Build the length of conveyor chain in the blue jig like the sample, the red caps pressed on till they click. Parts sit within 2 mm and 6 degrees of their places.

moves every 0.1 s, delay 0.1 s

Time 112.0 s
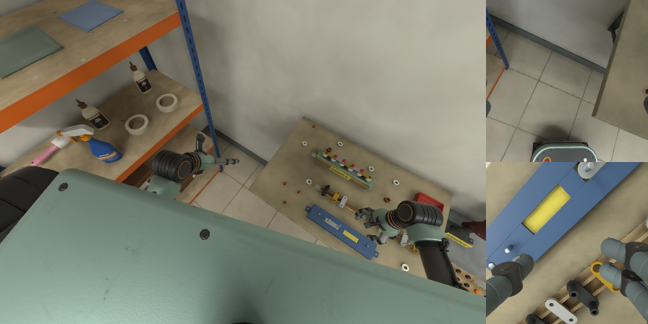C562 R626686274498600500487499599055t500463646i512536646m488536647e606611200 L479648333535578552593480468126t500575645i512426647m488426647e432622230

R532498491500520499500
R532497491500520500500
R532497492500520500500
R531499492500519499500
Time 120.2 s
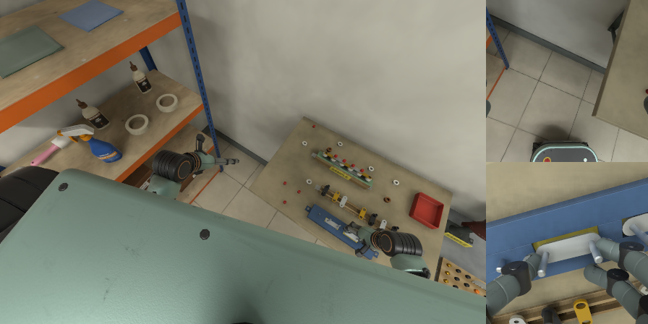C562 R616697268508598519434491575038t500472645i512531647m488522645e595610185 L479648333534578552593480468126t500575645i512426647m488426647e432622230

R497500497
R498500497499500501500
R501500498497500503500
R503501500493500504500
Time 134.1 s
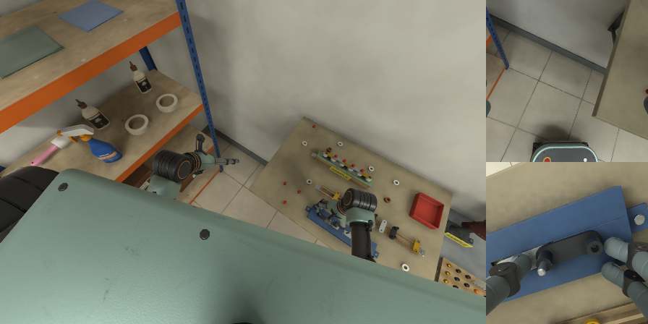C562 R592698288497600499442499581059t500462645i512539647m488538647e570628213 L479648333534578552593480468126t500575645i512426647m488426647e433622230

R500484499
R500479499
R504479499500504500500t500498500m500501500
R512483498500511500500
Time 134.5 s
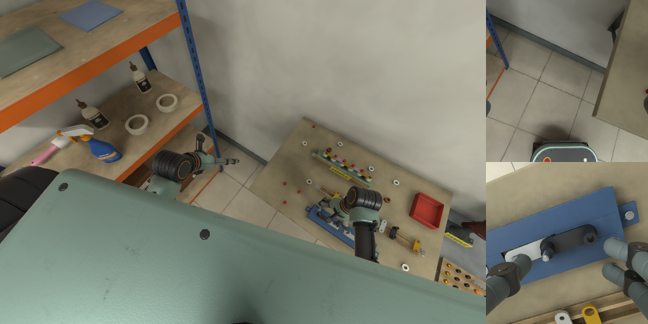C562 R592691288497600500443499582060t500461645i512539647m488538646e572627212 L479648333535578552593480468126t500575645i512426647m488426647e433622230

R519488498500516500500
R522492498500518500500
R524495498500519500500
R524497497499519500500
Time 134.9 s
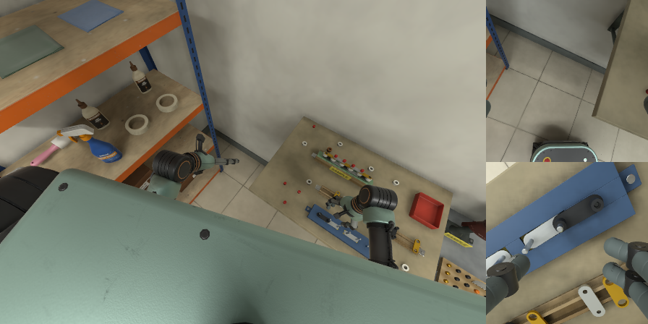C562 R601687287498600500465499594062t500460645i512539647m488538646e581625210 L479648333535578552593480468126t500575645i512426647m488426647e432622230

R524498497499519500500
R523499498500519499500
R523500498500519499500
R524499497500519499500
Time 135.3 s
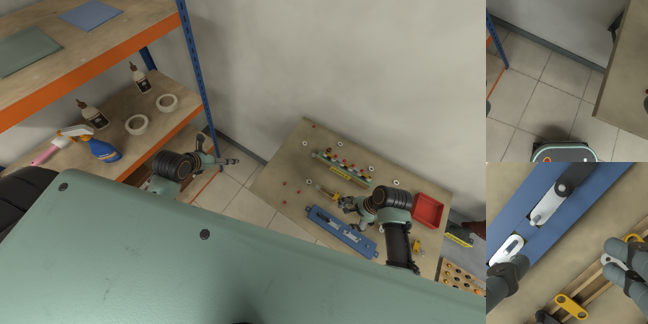C562 R610687286498600500488500599062t500460645i512539647m488538646e588623210 L479648333534578552593480468126t500575645i512426647m488426647e432622230

R523499497500518500500
R523500497500518500500
R524501498500518499500
R524502497500519499500
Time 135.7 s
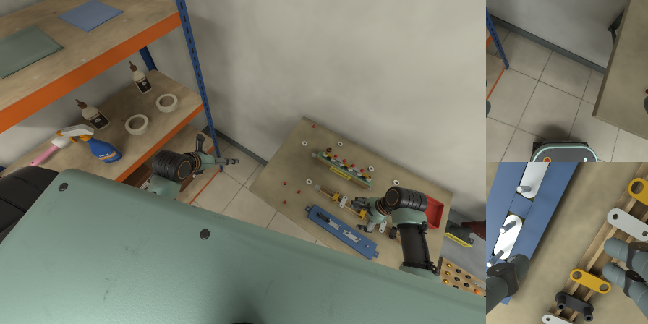C562 R621687285499600500518500598062t500460645i512539647m488538646e597619210 L479648333534578552593480468126t500575645i512426647m488426647e432622230

R523503497500519499500
R523503497500519500500
R523504498500518500500
R523504498500518499500
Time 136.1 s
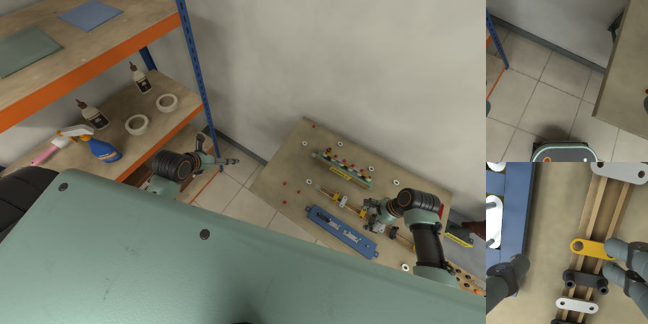C562 R631689284499600500543501590062t500460645i512539647m488538646e602616212 L479648333534578552593480468126t500575645i512426647m488426647e432622230

R522504498500519499500
R522504497500519499500
R522504497500518499500
R520503498500516499500
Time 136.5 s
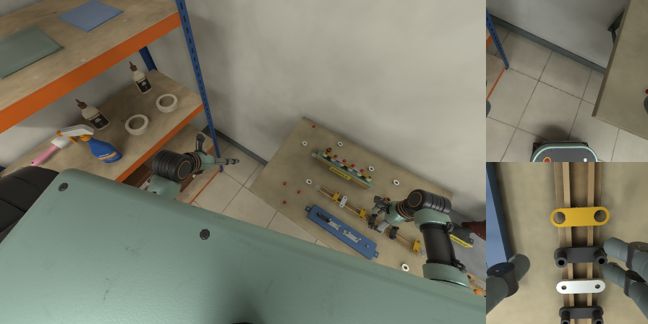C562 R640691283500600500565500576062t500460645i512539647m488538646e606614214 L479648333534578552593480468126t500575645i512426647m488426647e432622230

R514502498500512499500
R507500499
R501499499
hold
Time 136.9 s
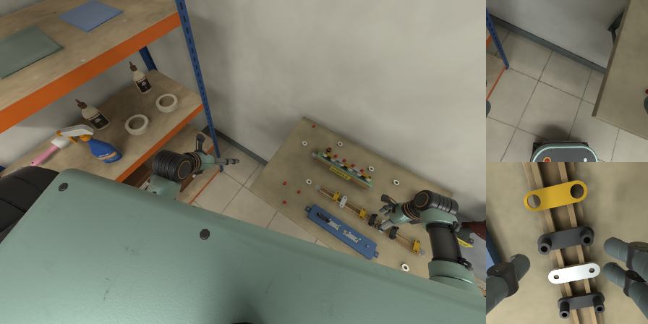C562 R644692283500600500573500568062t500460645i512539647m488538646e607613216 L479648333534578552593480468126t500575645i512426647m488426647e432622230

hold
hold
hold
R498499499
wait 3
R498507499
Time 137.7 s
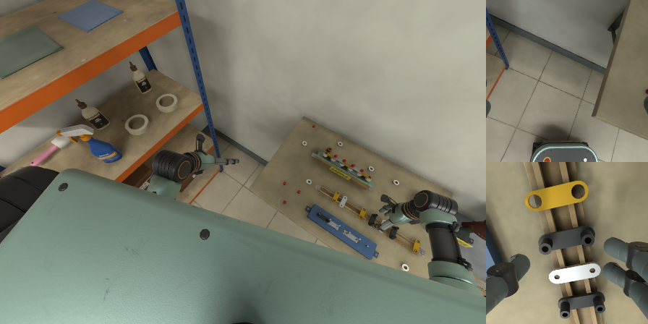C562 R644692283500600500573500568062t500460645i512539647m488538646e607613215 L479648333534578552593480468126t500575645i512426647m488426647e432622230

R498515498
R498517498501501501500
R499512499
R499506500500500500500
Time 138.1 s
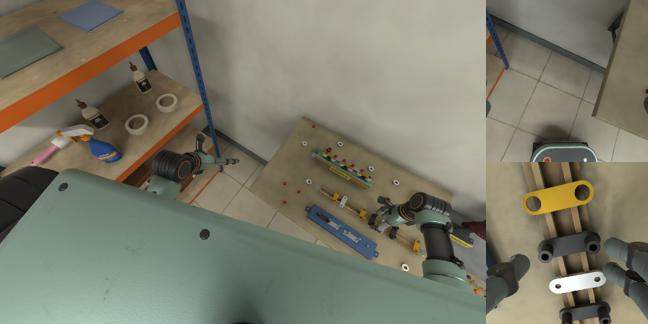C562 R644697282500600500573500568062t500460645i512539647m488538646e605615217 L479648333534578552593480468126t500575645i512426647m488426647e432622230

hold
R499499499
Rt500504500i500496499m500496500
Rt500512500i500488499m500488500
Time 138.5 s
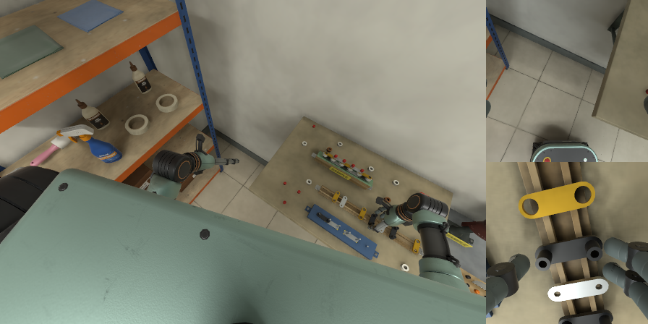C562 R644699283500600500573500568061t500460645i512539647m488538646e605615218 L479648333534578552593480468126t500575645i512426647m488426647e432622230

Ri500488500m500488500
Rt500504500i500498500m500498500
Ri500498500m500501500
Rt500504499i500495499m500500499
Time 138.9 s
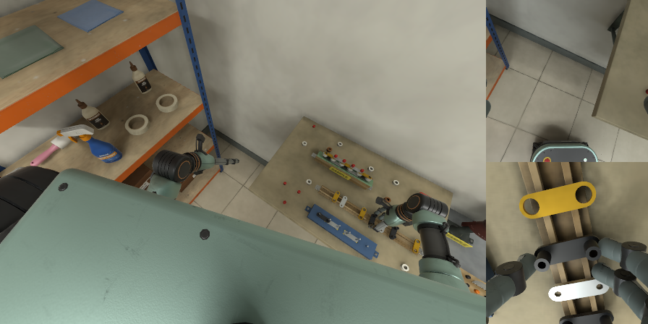C562 R644699283500600500573500568049t500466646i512534647m488531647e605615218 L479648333534578552593480468126t500575645i512426647m488426647e432622230

hold
Rt500507499i500492499m500496500
Rm500497500
hold
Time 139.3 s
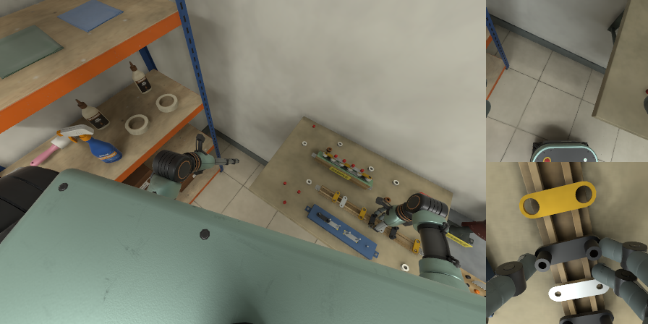C562 R644699283500600500573500568046t500467645i512534647m488528646e605615218 L479648333534578552593480468126t500575645i512426647m488426647e432622230

Ri500491499m500498500
Rt500506499
hold
R500499500
hold
R500499500
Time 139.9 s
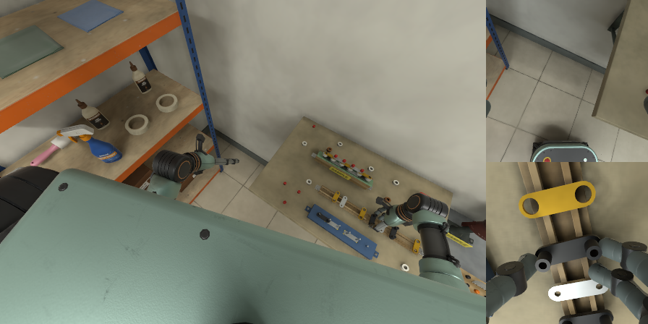C562 R644699283500600500573500568045t500468645i512534647m488526646e605615218 L479648333534578552593480468126t500575645i512426647m488426647e432622230

hold
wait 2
R499495499
R498490499500499500500
R494488498500492500500
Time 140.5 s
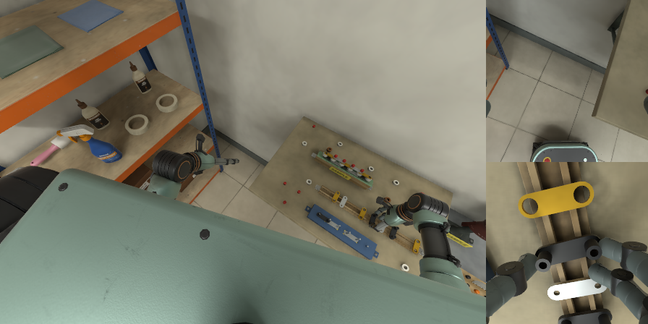C562 R644697283500600500573500569045t500468645i512534647m488526646e605615217 L479648333534578552593480468126t500575645i512426647m488426647e432622230

R489489497501485500500
R485490497501481500500
R484489497500480500500
R485489497500480500500
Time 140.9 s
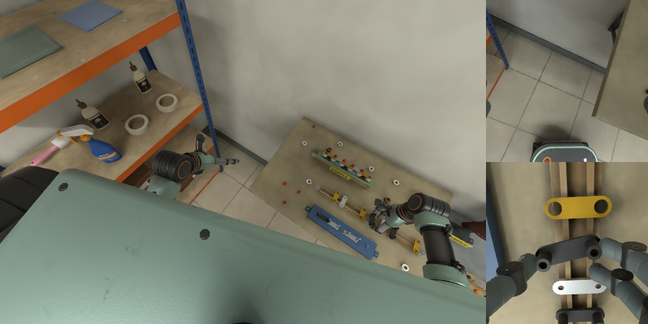C562 R639693282500600500554500584045t500468645i512534647m488526646e605614213 L479648333534578552593480468126t500575645i512426647m488426647e432622230

R486490497500481500500
R486490497500481500500
R486490498500481500500
R485490497500480500500
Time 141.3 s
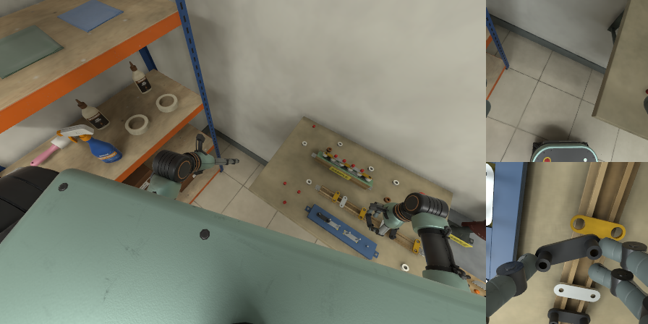C562 R633690281500600500530500596045t500468645i512534647m488526646e604614209 L479648333534578552593480468126t500575645i512426647m488426647e432622230

R485490497500480501500
R485491497500480501500
R485492497500481500500
R484493497500481500500
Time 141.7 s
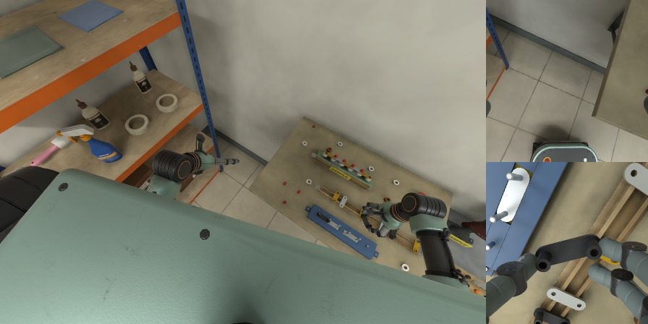C562 R627686280499600500502500600045t500468645i512534647m488526646e603614206 L479648333534578552593480468126t500575645i512426647m488426647e432622230

R484494497500481500500
R483496497500480500500
R483498496500481501500
R483500496500481501500
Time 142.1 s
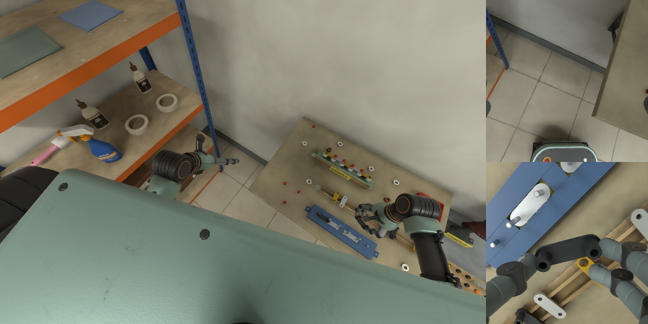C562 R621685279499600500474500597045t500468645i512534647m488526646e601615204 L479648333534578552593480468126t500575645i512426647m488426647e432622230

R483500497500481500500
R484503497500481500500
R484505497500481500500
R485507497500481500500
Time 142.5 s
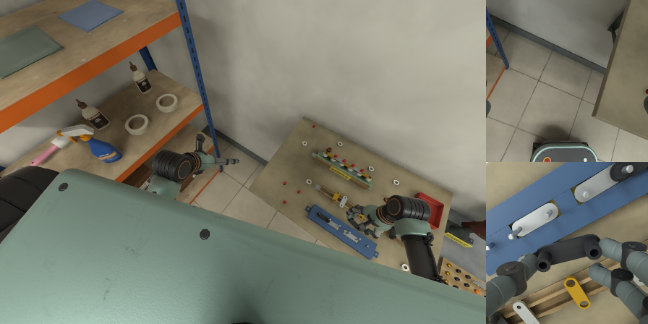C562 R615687278499600500449500586045t500468645i512534647m488526646e596618202 L479648333534578552593480468126t500575645i512426647m488426647e432622230

R486506498500482500500
R491504499500489500500
hold
hold
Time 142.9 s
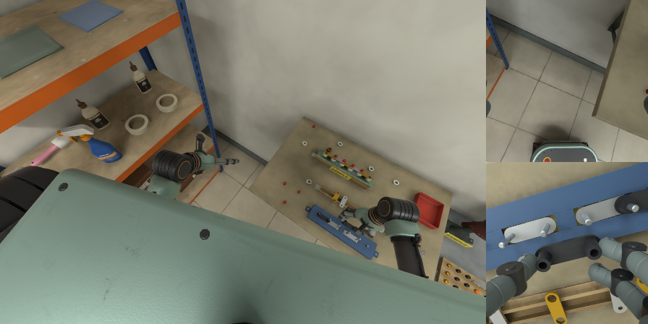C562 R611689278499600499436500576045t500468645i512534647m488526646e592619202 L479648333534578552593480468126t500575645i512426647m488426647e433622230

R500499499
hold
R496499496501500500500
R493499493
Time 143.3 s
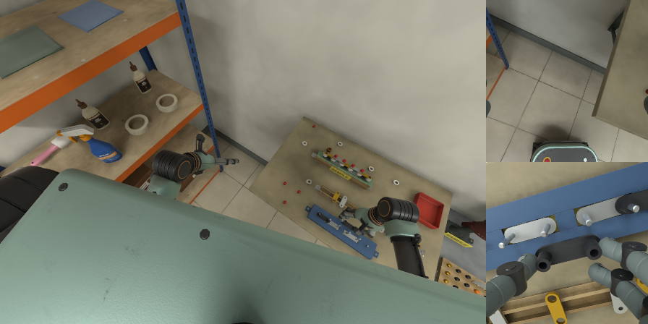C562 R611689278499600500436500577045t500468645i512534647m488526646e592619202 L479648333534578552593480468126t500575645i512426647m488426647e432622230

R491499491501501501500
R492498492
R495500495
R498502498
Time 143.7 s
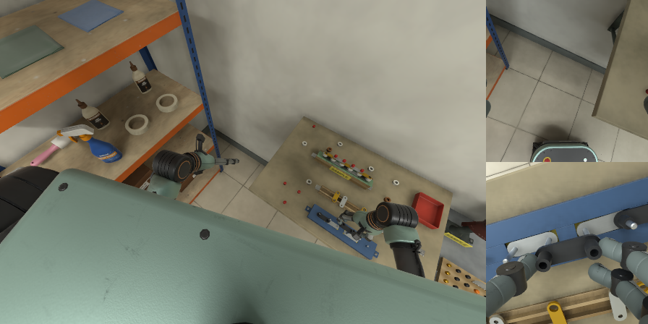C562 R608689275498600501436498577045t500468645i512534647m488526646e591618198 L479648333534578552593480468126t500575645i512426647m488426647e433622230

R500504500
R500506500
R499509500
R499512499
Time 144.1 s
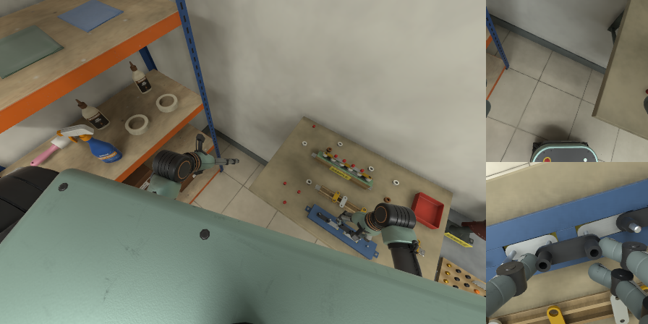C562 R608692275498600500436498577045t500468645i512534647m488526646e590619199 L479648333534578552593480468126t500575645i512426647m488426647e432622230

R499510499
R500508499
R499507500
R499507500
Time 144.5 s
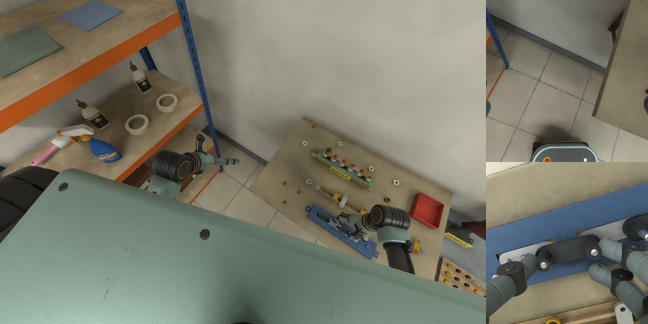C562 R608696275498600500436498577045t500468645i512534647m488526646e588620200 L479648333534578552593480468126t500575645i512426647m488426647e432622230

R499506499
R500504499
hold
hold
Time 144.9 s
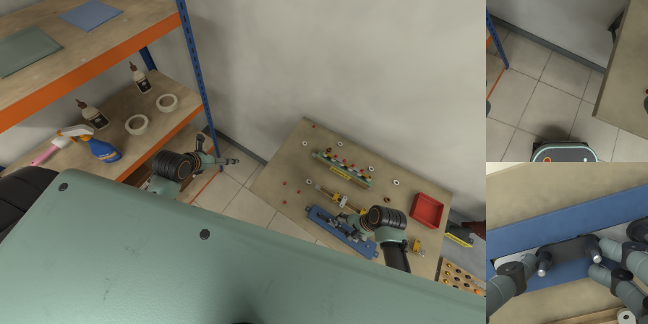C562 R608698275498600500436498577045t500468645i512534647m488526646e587621201 L479648333534578552593480468126t500575645i512426647m488426647e432622230

hold
Rt500503500i500495499
Rt500501500i500499500
Rt500498500i500502500m500502500
Rt500497500i500503500m500503500
Rt500496500i500504500m500505500
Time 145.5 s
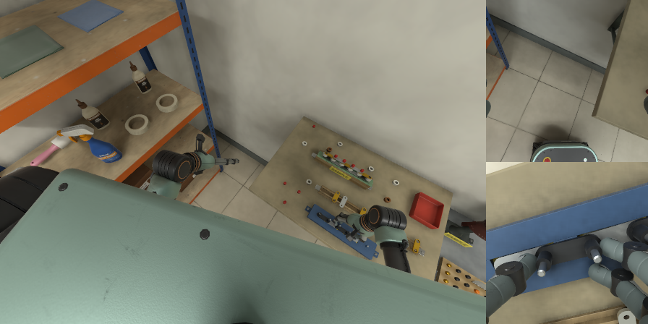C562 R608698275498600500436498577048t500466646i512536647m488527646e587621200 L479648333534578552593480468126t500575645i512426647m488426647e432622230

Rt500495500i500505500m500510500
Ri500502500
Rm500507501
hold
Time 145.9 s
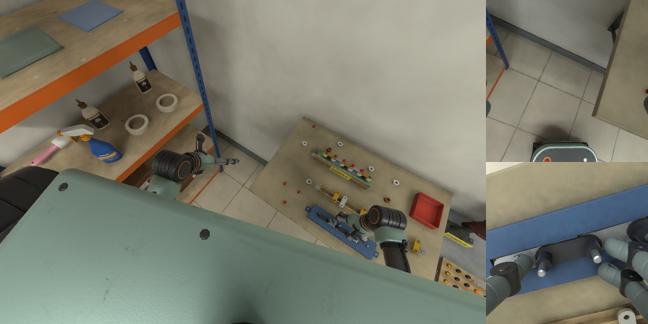C562 R608698275498600500436498577059t500461646i512539647m488536646e587621200 L479648333534578552593480468126t500575645i512426647m488426647e432622230

Ri500499499m500502500
R499497499
R499491499
R500485499
R500479500
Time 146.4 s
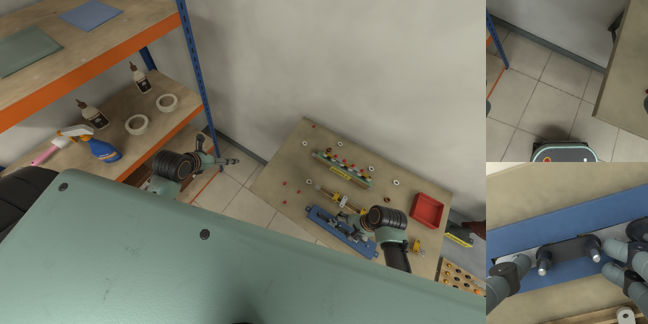C562 R608696275498600501436498577060t500461646i512538646m488538646e589620199 L479648333534578552593480468126t500575645i512426647m488426647e432622230

R504479500500504500500t500499500i500501500m500501500
R512482499500511500500
R519487498500518500500
R523492497500520500500
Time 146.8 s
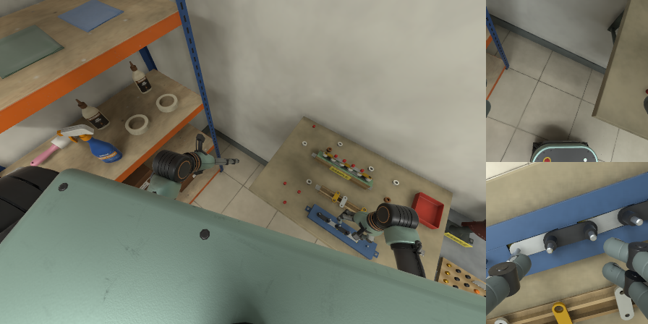C562 R611688275498600501444498583061t500460646i512538646m488538646e596616198 L479648333535578552593480468126t500575645i512426647m488426647e433622230

R524495498500520500500
R524498498500519500500
R524498498500519500500
R523499497499519500500
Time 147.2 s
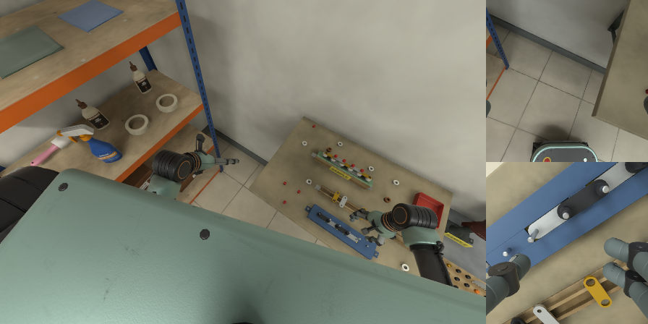C562 R621687274498600501470499595061t500460646i512539646m488538646e604611198 L479648333534578552593480468126t500575645i512426647m488426647e432622230

R524499497499520499500
R524499497500520499500
R524500497500519500500
R524500497500519500500
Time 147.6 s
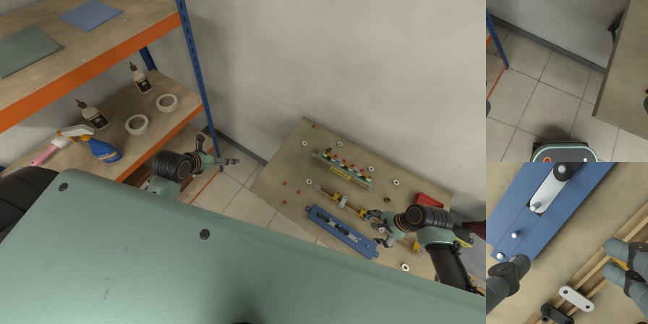C562 R631687272499600500498500600061t500460646i512539646m488538646e609608199 L479648333534578552593480468126t500575645i512426647m488426647e432622230

R523501497500519499500
R524502497500520499500
R523503498500519499500
R524503498500519500500
